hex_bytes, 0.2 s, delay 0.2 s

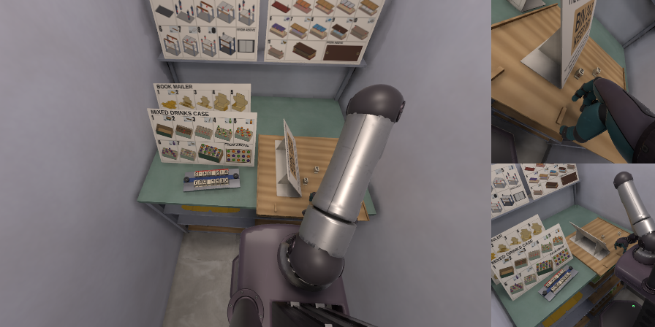R 301 781 268, 0 100 0, 5 0 100, 35, tips 15 12 125, 15 81 126, 6 43 74, -10 40 65, -22 39 59. Base. Head 3 57. Camera 842, 0 84 54, 100 0 0

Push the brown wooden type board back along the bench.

801801883800800800A23800800800800800800800800800800800800800800800800800800800800
